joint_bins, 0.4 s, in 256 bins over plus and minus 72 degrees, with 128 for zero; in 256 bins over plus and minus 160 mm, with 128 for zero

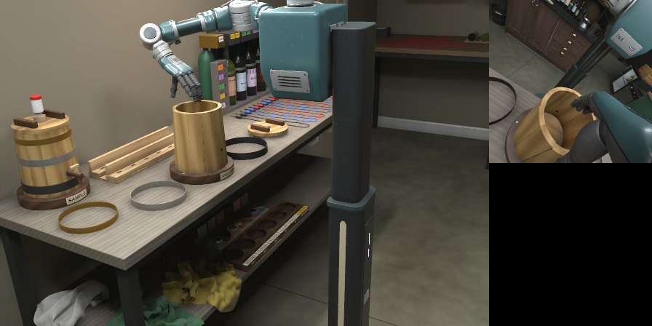R joints 94 24 -103 69 126 -108 -129, 516 -89 259, -4 -3 -100, -100 7 4, 96, tips 15 -13 123, 21 106 124, 4 106 125, -12 107 122, -28 104 102. Torso joints 845. Base. Camera -497 1237 676, 48 -79 -37, -86 -50 -4

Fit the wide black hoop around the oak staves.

127 127 128 125 128 127 127 255 128 128 128 128 128 128 128 128 128 128 128 128 128 128 128 128 56 90 128
